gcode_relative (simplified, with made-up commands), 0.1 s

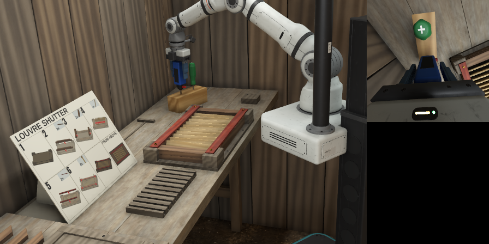R 737 159 161, 0 0 -100, -98 -21 0, 62. Base. Camera -1087 1289 769, 79 -49 -36, -55 -83 -7

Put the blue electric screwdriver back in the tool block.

G91 G1 X0.0 Y0.0 Z11.0
